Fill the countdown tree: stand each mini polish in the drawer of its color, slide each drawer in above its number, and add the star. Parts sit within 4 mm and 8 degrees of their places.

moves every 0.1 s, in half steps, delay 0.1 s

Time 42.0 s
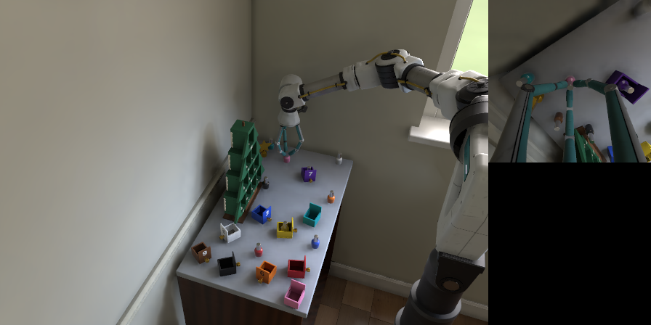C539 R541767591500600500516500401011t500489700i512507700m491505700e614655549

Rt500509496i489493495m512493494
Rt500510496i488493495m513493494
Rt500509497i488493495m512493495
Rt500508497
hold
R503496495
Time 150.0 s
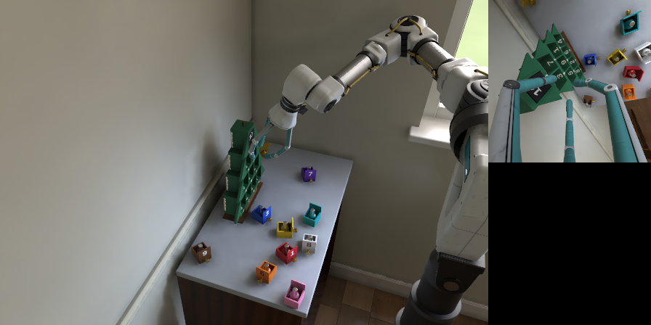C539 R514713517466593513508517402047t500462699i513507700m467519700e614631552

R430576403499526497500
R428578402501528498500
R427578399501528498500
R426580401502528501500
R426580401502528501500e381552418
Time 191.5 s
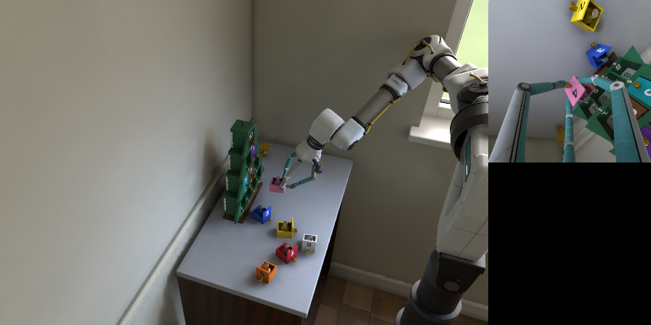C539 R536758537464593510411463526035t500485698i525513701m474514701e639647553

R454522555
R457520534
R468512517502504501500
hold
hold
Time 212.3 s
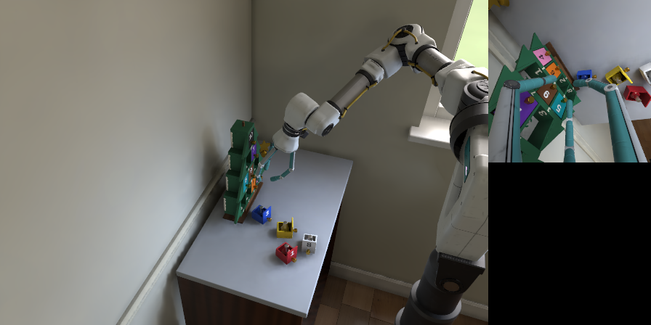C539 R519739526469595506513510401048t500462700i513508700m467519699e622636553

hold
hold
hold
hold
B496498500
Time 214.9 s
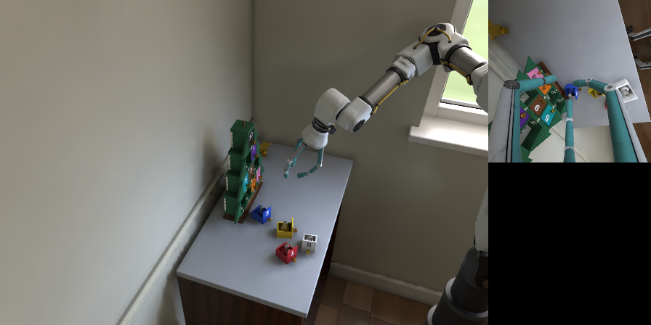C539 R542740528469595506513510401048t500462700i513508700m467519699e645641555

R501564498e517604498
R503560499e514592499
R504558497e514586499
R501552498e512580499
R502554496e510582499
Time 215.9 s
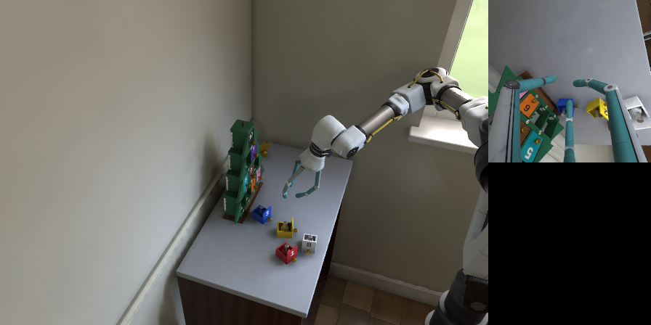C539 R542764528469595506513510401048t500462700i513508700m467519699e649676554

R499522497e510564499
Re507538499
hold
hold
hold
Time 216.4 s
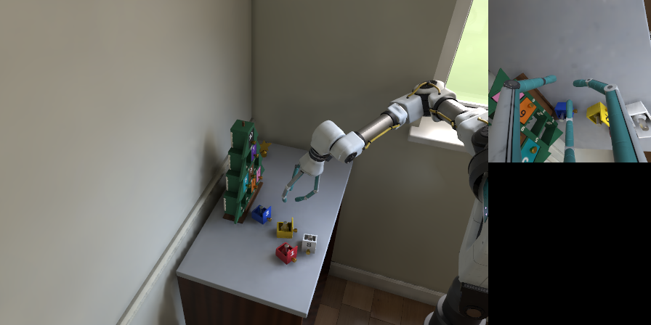C539 R542767528469595506513510401048t500462700i513508700m467519699e650684554

R501500498
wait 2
Re501486503
Re499472506
Re493460508
Re493458508
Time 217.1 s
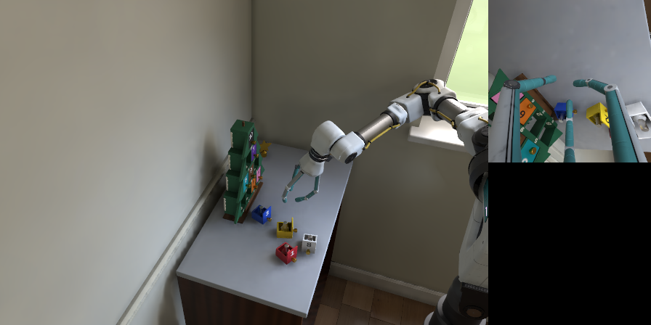C539 R542767528469595506513510401048t500462700i513508700m467519699e649681554

Re492456507
Re490456506
Re488454505
Re491458504
Re489456503
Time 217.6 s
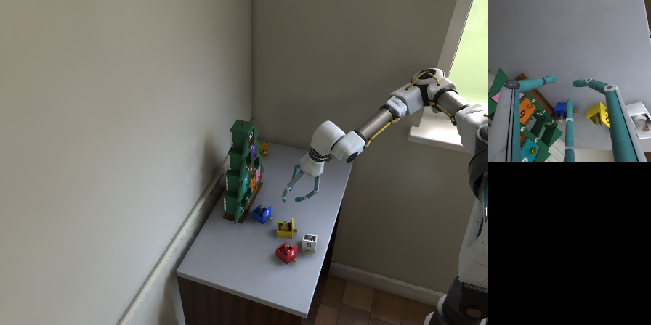C539 R542767528469595506513510401048t500462700i513508700m467519699e646672555

hold
hold
hold
hold
hold
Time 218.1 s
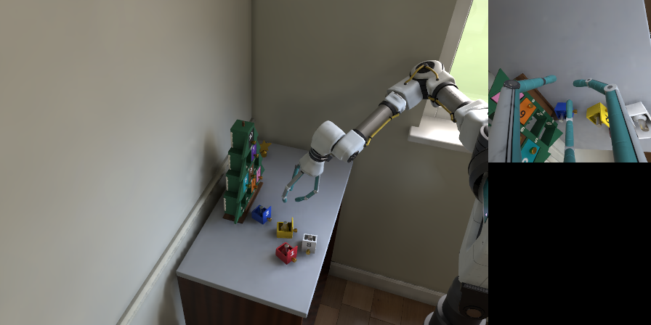C539 R542767528469595506513510401048t500462700i513508700m467519699e645668556

R501482489500502500500
R501468478499504497500
R497454451497510494500e474480497
R493450424494516490500e449474493
R490448401491522486500e433478489
R488450387491524484500e420480484
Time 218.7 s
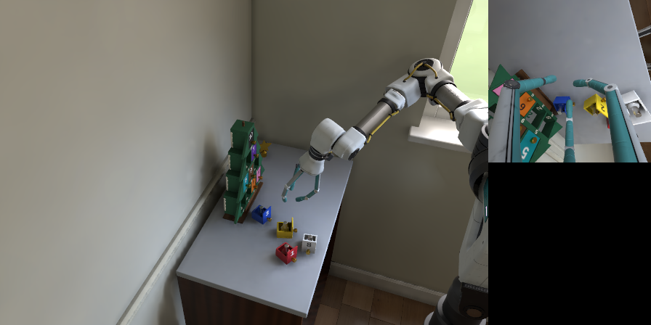C539 R541761520472596505507507401048t500462700i513508700m467519699e638665555

R489456378492526482500e408482477
R488464375492528482500e400480471
R489474373492528482500
R490484372492528482500
R491496370493528480500
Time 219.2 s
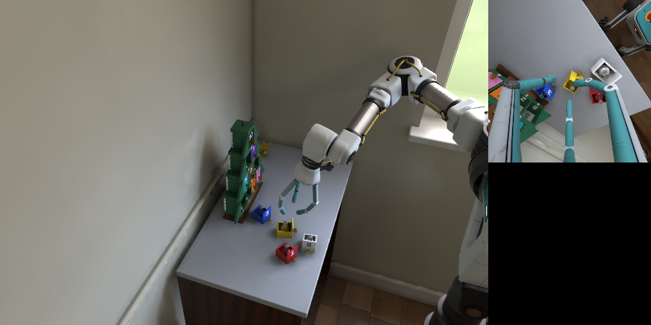C539 R539753495485599503489501401048t500462700i513508700m467519699e617661548

R490506372494528481500
R489518378494528481500e397512438
R490526388495526484500e411514441
R493530417497520489500
R497532446
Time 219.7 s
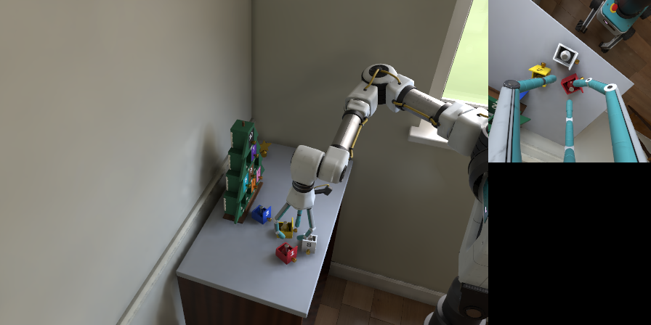C539 R538756471498600501470500405048t500462700i513508700m467519699e597663536

R502526471499506497500
R502514488
hold
hold
hold
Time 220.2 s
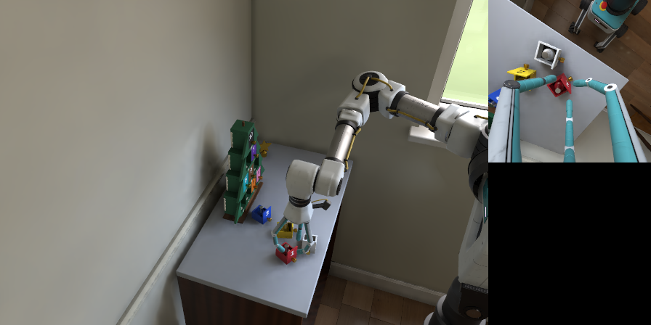C539 R537760466500600500466500406048t500462700i513508700m467519699e594666534

R501518498
R499538497
R501556498
R501562498
R501556498
R502542496
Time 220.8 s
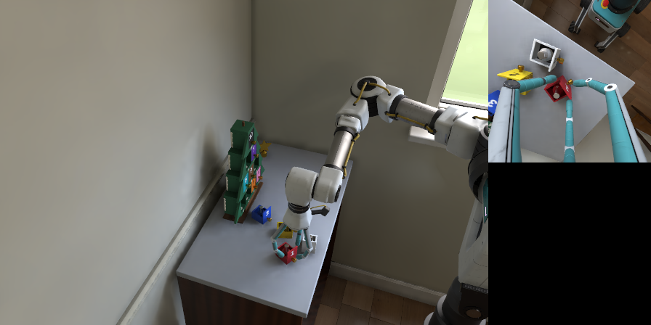C539 R537771466500600500466500406048t500462700i513508700m467519699e593672533

R499524497
hold
hold
hold
hold
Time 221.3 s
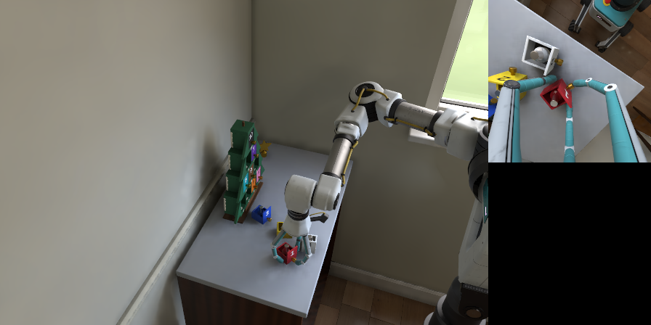C539 R537774466500600500466500406048t500462700i513508700m467519699e593674533

Rt500511500m513493501
hold
Rm511494500
Rt500507499m512492498
Rt500511499i499500499m517488496
Rt500515497i498500498m518485494
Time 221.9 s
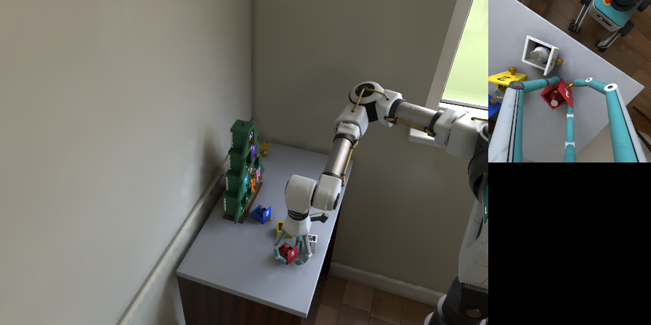C539 R537774466500600500466500406037t500469700i515508700m478516701e593674533

Rt500518496i497499498m516482494
Rt500520495i495498498m514479494
Rt500522494i493497498m512476493
hold
hold
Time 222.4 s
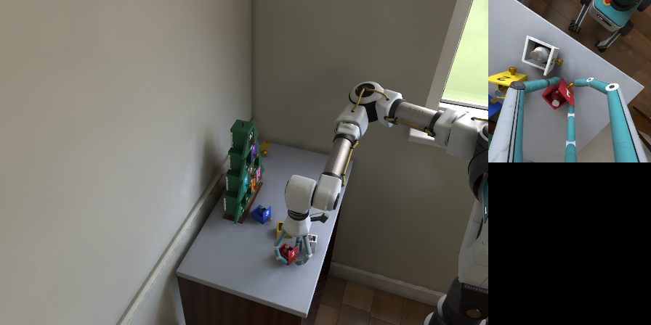C539 R537774466500600500466500406036t500472700i514509699m477517701e593674533

R503480499
R503458499499500502500e505474507
R502430501499498502500e512458516
R502412508497496501500e520448522
R505406532497490501500
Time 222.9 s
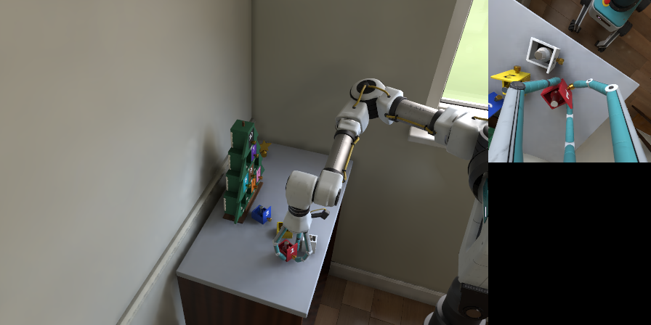C539 R537767466499600500467499406036t500472700i512509699m474516701e595668535

R508412561497482501500
R511428590500474500500
R511444610500468500500
R511464622500464500500e586476551
R513480627500462500500e584486546
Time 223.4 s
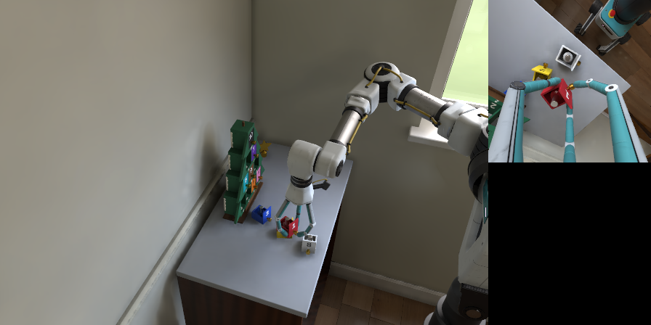C539 R539752482499600498481498402036t500472700i512509699m473516701e608660544

R512498629500462500500e579494538
R511516627503462499500
R511532619503464499500
R510544608503468499500
R505554582502476501500
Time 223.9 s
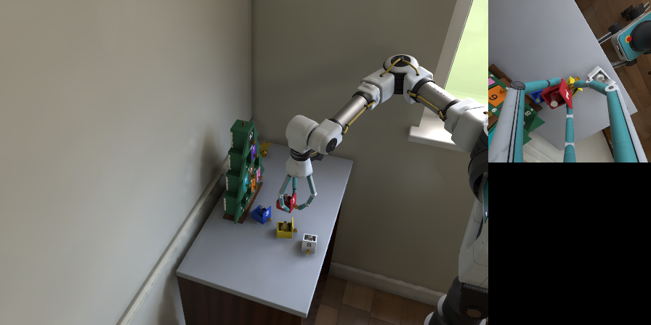C539 R541754508499600498508498400036t500472700i512509699m473516701e622661550

R505560555502482501500
R504568527
R503570511e496528498
R502566501e493526496
R501554498e495520497
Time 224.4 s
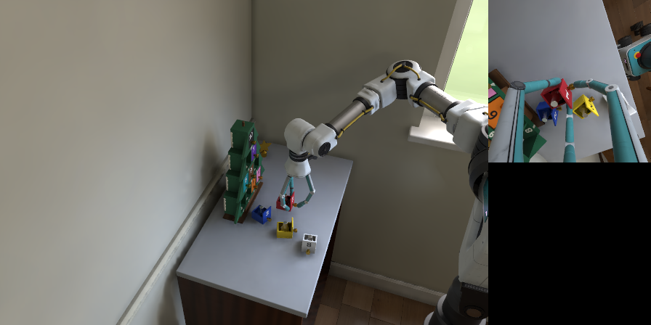C539 R542769517500600498518498402036t500472700i512509699m473515701e623667551

R501536498
hold
hold
hold
hold
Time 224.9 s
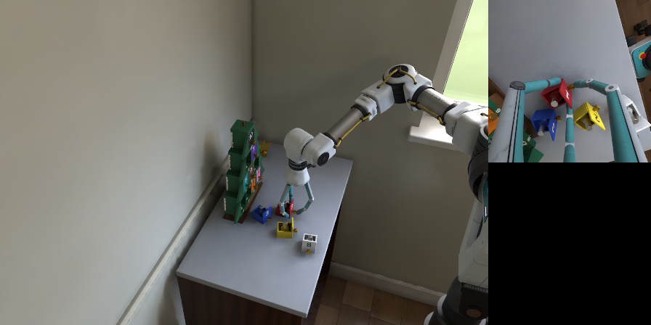C539 R542774517500600498518498402036t500472700i512509699m473516701e622669550

Rt500485499i503498501m493504500
Rt500485500i504496502m490506500
Rt500484500i505496503m487508500
Rt500493500i500500501m495504499
Rt500502500i497502499m502499499
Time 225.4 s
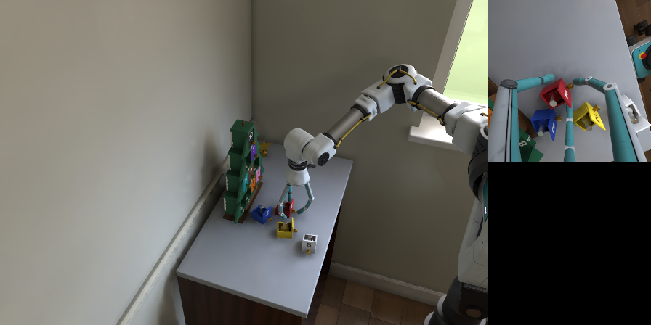C539 R542774517499600498518498402058t500455699i517505701m462522701e622669550

Rt500506500m505497499
hold
Rt500503500
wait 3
R502478496
R502456496
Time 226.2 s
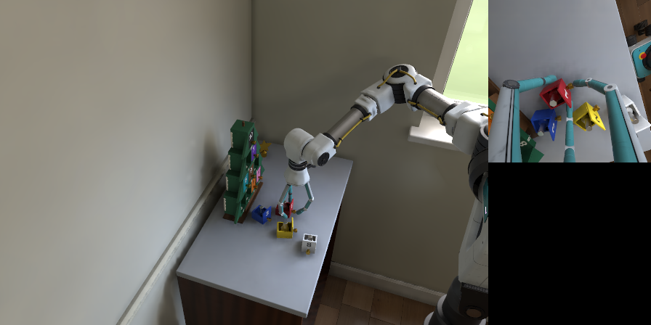C539 R542774517500600498518498402048t500462699i513507700m467519700e622668550

R504422497502500505500
R509406496505500512500
R518426492513500527500
R527460487517500541500
R527488483517500543500
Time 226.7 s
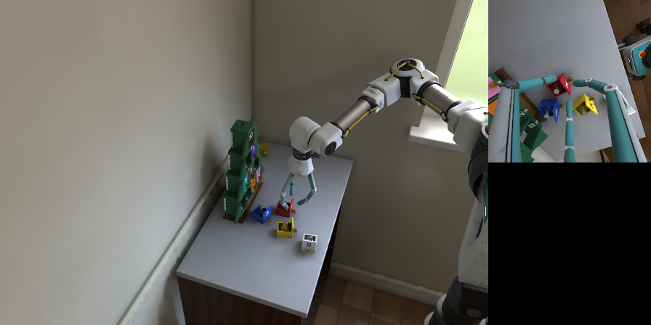C539 R543760517487599504517506402048t500462699i513507700m467519700e632665554

R524500486515500535500
R514500487508500523500
hold
R501498494502500505500
hold
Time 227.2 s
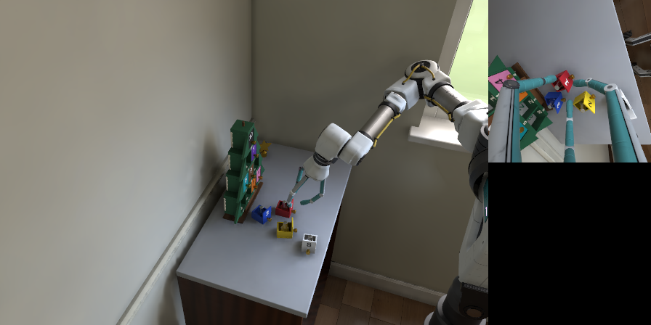C539 R545760516471595510516515402048t500462699i513507700m467519700e641668555

hold
hold
R500518500e500500500
R498538504
R493554505
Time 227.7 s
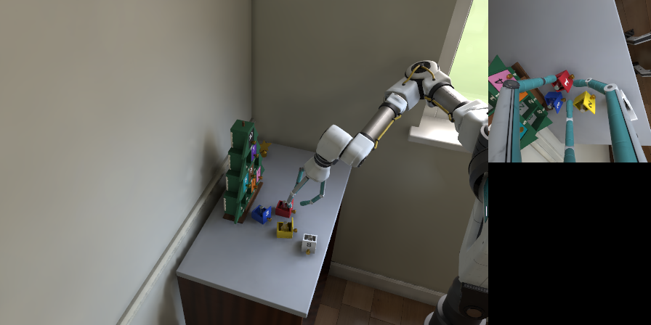C539 R544762516471595511515516402048t500462699i513507700m467519700e640668555

R491560504
R489552503
R492540502
R495522502
hold
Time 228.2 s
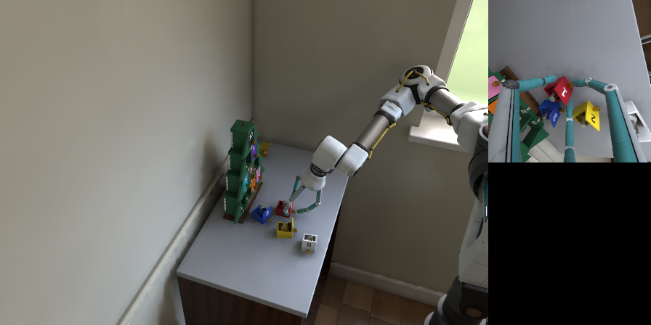C539 R542772517471595510515515402048t500462699i513507700m467519700e637672554

hold
hold
hold
Rt500512501m514492500
Rt500512501
Rt500508500
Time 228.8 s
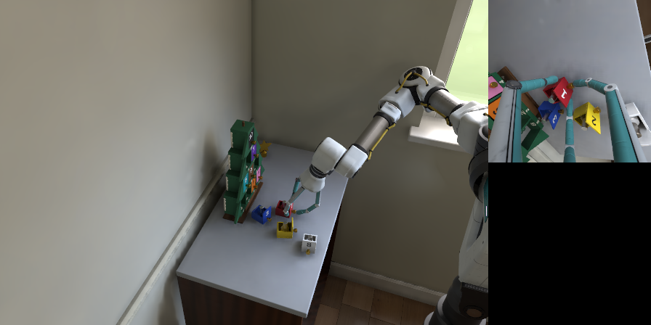C539 R542773518471595511515516402038t500469701i513507700m475516701e637673554

Rt500508498m511492498
Rt500511497m516488496
Rt500515496m518486495
Rt500517495m517483494
Rt500519495i499501499m515481494
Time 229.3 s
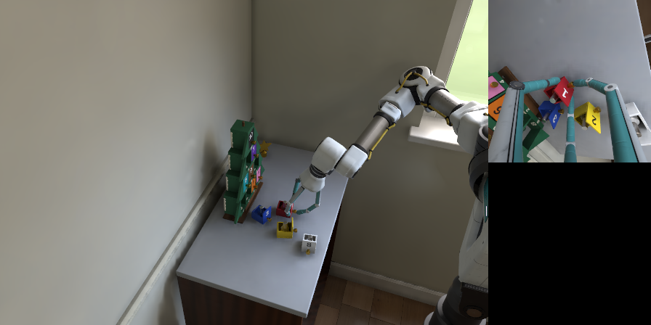C539 R542773518471595510515516402036t500471699i514508700m477517701e637673554

Rt500520495i498501498m514478494
hold
hold
R499480497
R501460498498500499500
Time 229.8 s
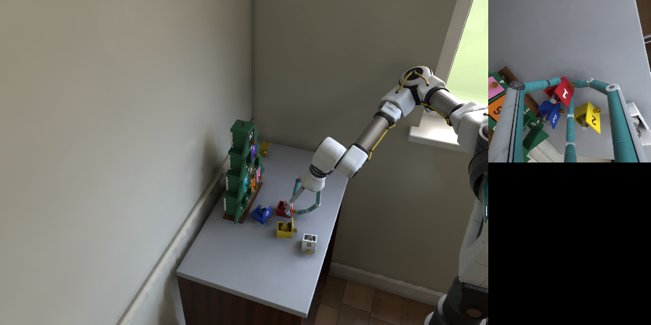C539 R542772518471595510515515402036t500473699i513509698m476517701e637672554

R499428502
R496408507497500501500
R488398526
R478400549497502501500e524452506
R466410572
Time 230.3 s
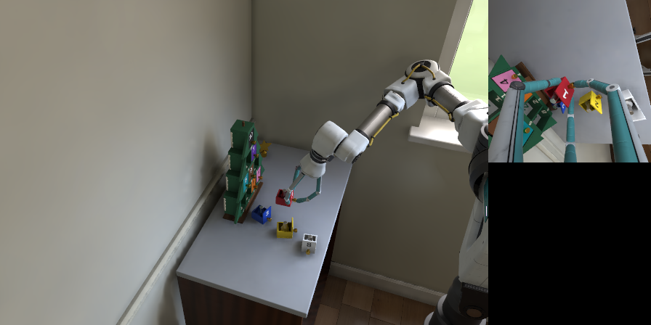C539 R541756521470595509515514402036t500473699i513509698m476517701e641666555

R455422587
R446438582500502500500
R441454571
R444472549
R450482534502502501500
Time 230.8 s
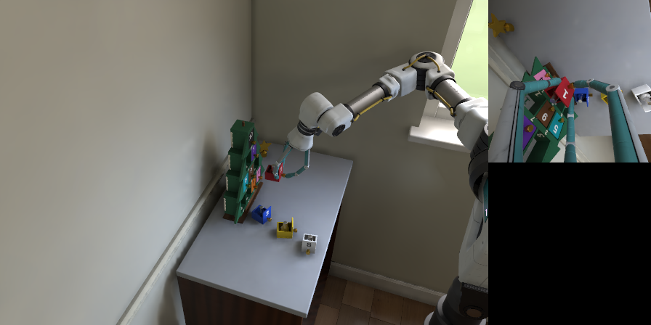C539 R529744538471595508514513402036t500473699i513509698m476517701e639660555

R465492518
R483494507
hold
hold
hold
hold
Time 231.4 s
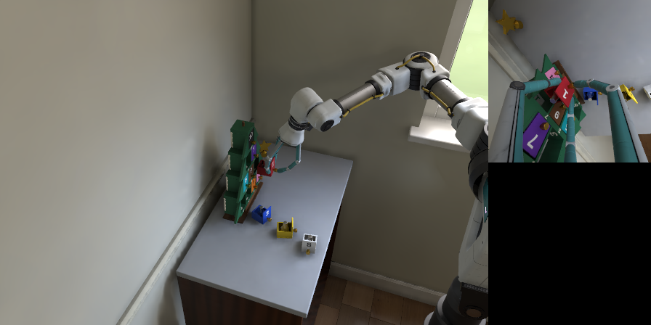C539 R526744540471595509513514402036t500473699i513509698m476517701e635660554

R494498499501500503500
R487498502500502504500
R478498506
R473498508
R470498509
R470498509
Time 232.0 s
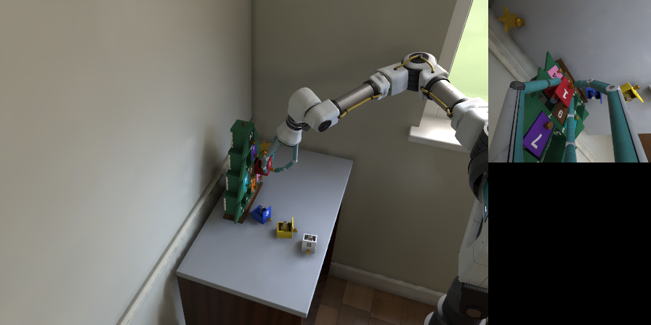C539 R522744541469595509512514402036t500473699i513509698m476517701e633660554

R470500509
R473500508
R481500506e482498495
R491498500501500503500e492496498
hold
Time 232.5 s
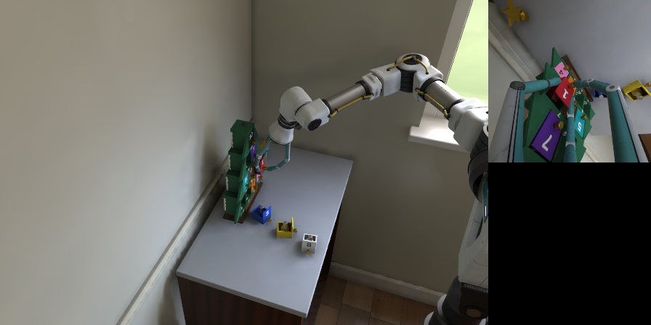C539 R516744543469595509512513402036t500473699i513509698m476517701e628660552

hold
R501496498
hold
Rt500485500i501497502m490506500
Ri501495503m485508500
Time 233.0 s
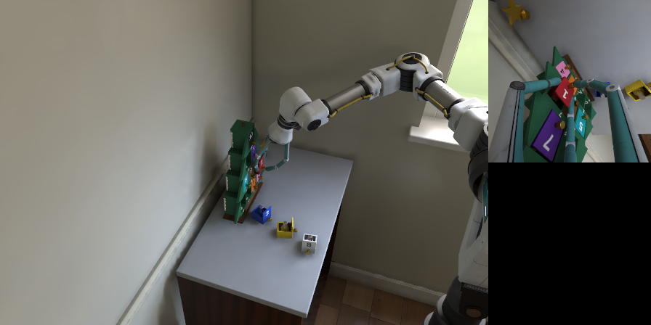C539 R516744543468594509512514402038t500471699i513509699m474517701e628660553

Rt500484500m485510500
Rt500495500i499500500m495503499
Rt500501501i499502499m503496499
Rt500506501m510490498
Rt500510501i500501499m514488498
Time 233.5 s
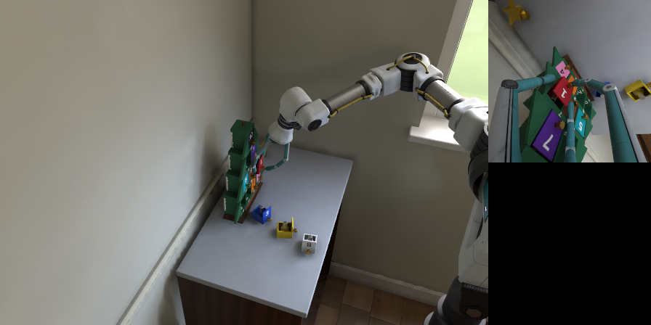C539 R516744543468594509512514402049t500461700i513507700m467520700e629660553

Rt500506500i500501499m512490499
R502498496t500500499m501501501
Rt500496499m494506502
Rt500495499m489510502
Rt500498500m493506501
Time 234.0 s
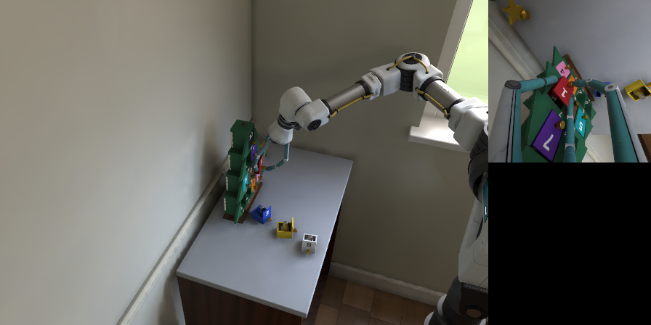C539 R516744543468594509512514402050t500462699i513508699m466523702e629660553

Rm499500499
Rm503497499
R503498495m502497499
R515498490
R528500481m500498499
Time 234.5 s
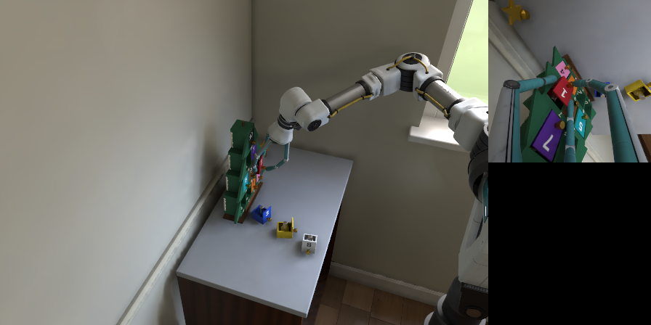C539 R517744543468594509512514402047t500463699i513508699m468520700e629660553

R536506467
R535512453
R521514448t500499500
R507512449
R494508465
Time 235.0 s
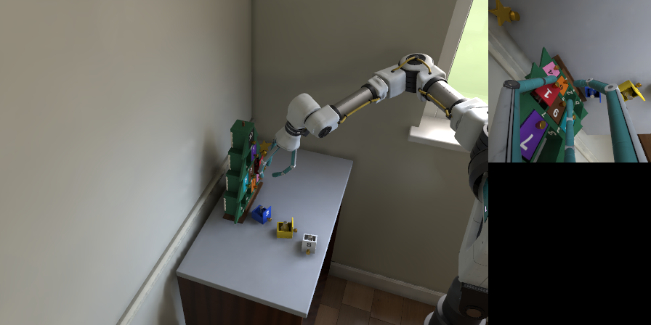C539 R522747535468594510512514402048t500462699i513508699m468519700e632661553

R483502482
R480498496
R478496499
R479496500
R481496501
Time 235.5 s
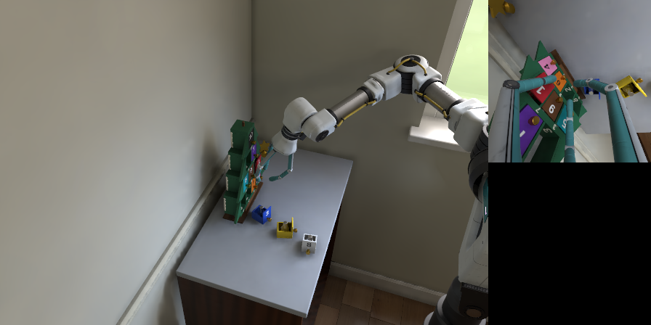C539 R518747534468594509512514402048t500462699i513508699m468519700e628662552

hold
hold
R499498497
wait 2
R513494493
R524488490
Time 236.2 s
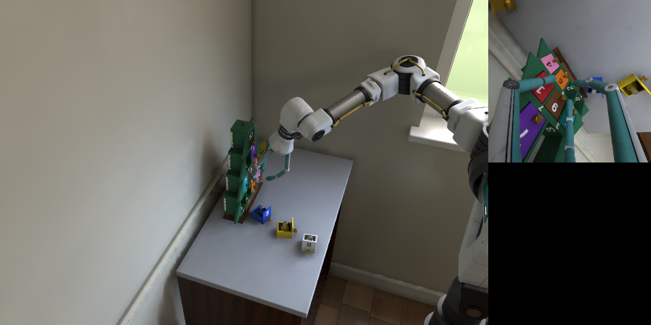C539 R516747534468594509512514402048t500462699i513508699m468519700e626662552

R533484486
R531484485
R523490487
hold
hold
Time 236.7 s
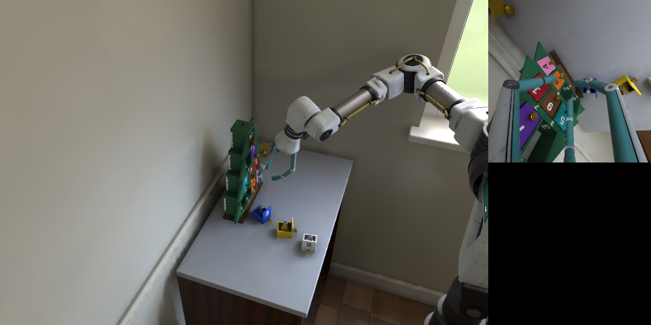C539 R521745532468594509512514402048t500462699i513508699m468519700e631661553

hold
hold
R500496496496510498500t500505500i502501500m505497500e498492499
R499494493492522498500t500511500m510494500
R496492486486538497500t500512500m511494500
R497492480481552497500t500512500m511494500
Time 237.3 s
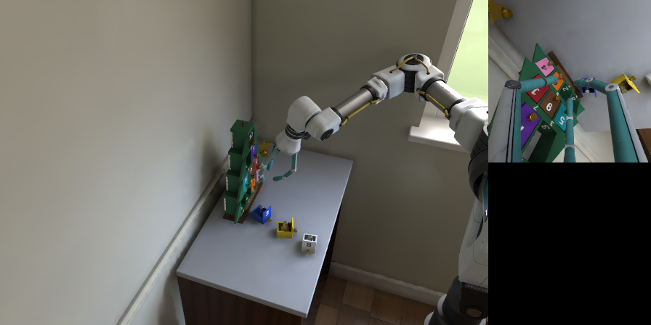C539 R521745531470595509502510401035t500472699i515509699m477514700e629660553

R494490477479562498500t500502500i499499500m501499500
R494490477480568496500t500508498i488493496m512493496
R494490477480570496500t500502500i500501500m503498500e471498491
R494490477480570496500t500503501i503502501m502499501e471498491
R494492477480572496500t500500501i503502501m500500501e475496491
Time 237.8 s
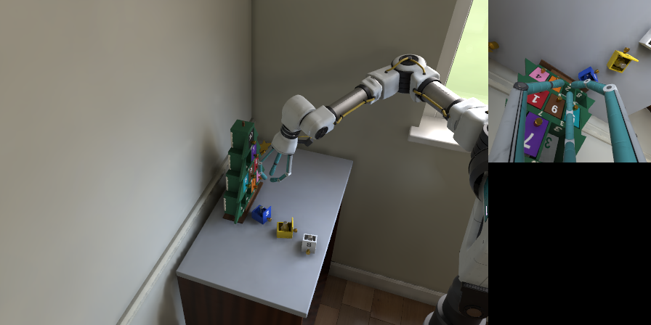C539 R521744527475597508462497408020t500480699i511507698m486508699e624660551

R495492475480572494500t500513495i484490493m517490493
R495494475482572495500t500502500i502501500m499500500
R495500475482572495500m495503502
R494502477485572494500
R494506477485572494500
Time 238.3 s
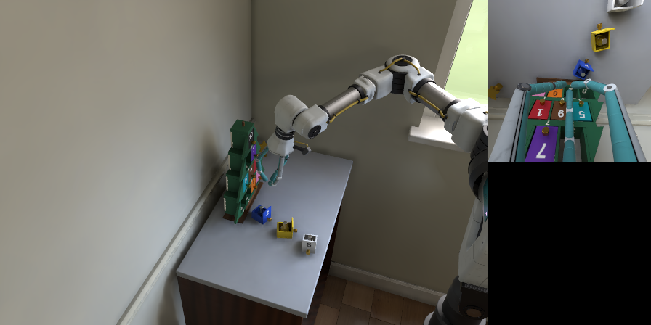C539 R520744522483598505418488444020t500483699i515508699m486508699e618661549

R495510475486572492500e473504488
R494514477488574493500e471504487
R494518477488574493500e469506486
R494520477490574493500
R494524477490572493500
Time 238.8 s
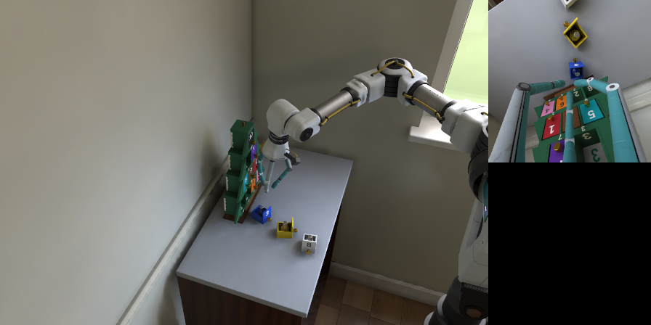C539 R519747518490599503401490493021t500483699i515509699m486508699e612662546

R494526474490572493500
R493526476492574493500
R495528475493574492500
R496530478496572491500e471514482
R496534478496566491500e471514482
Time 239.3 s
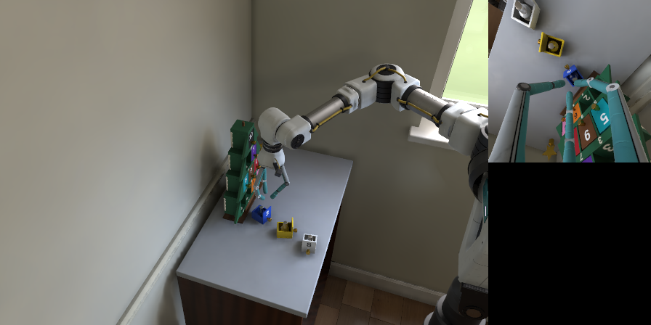C539 R518753513496600501408496539021t500483699i515509699m486508699e606665543

R496540482497552494500
R499542486497536496500
R499530493498522499500
R500514496500510500500
hold
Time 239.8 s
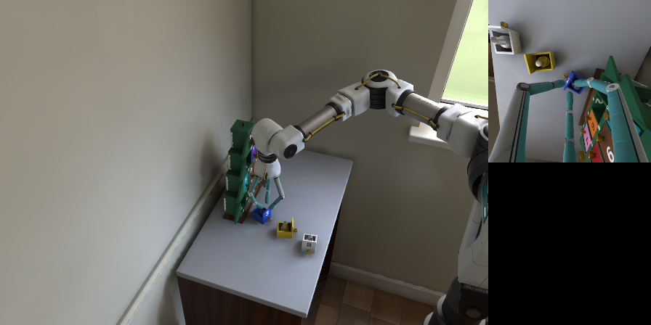C539 R517760511500600499424500565021t500483699i515509699m486508699e603668540

hold
hold
R502510496
R502522496
R501530498500502500500
